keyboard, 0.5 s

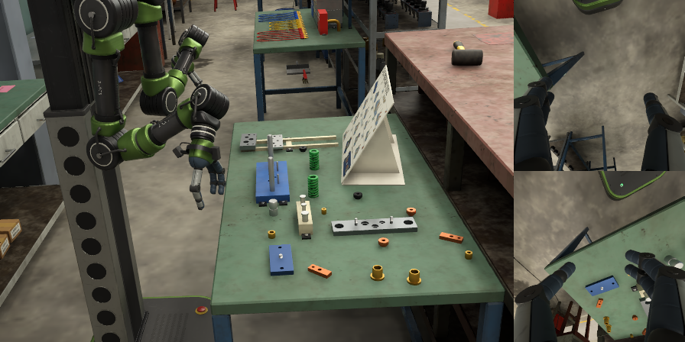R -165 671 1339, 4 100 -6, 39 4 92, 72, tips 0 -44 146, 12 45 147, -12 45 147. L -323 675 2263, 0 100 5, -94 -2 34, 126, tips 0 75 145, 12 -74 147, -12 -74 147. Base. Camera 822, -3 41 91, 100 6 0

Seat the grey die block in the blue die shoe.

R> d68 r2 w113 i1 q30 j3 x1 thumb 0 3 0 index 0 -4 0 middle 0 -4 0
